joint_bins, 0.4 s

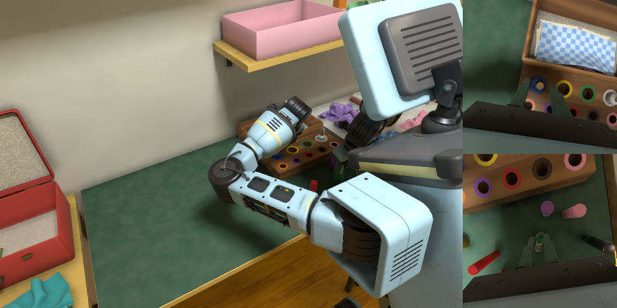R joints 138 15 -104 125 -98 79 -68, 391 -19 60, 26 0 -96, -1 -100 0, 15. L joints 113 31 -74 108 60 -95 71, 571 114 97, 44 -1 -90, 0 -100 1, 39. Torso joints 321. Base. Camera -148 611 762, 72 -31 -63, -44 -89 -7

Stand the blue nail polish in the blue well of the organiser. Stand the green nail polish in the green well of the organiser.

128 128 128 128 128 128 128 19 136 127 136 134 138 116 131 91 128 128 128 128
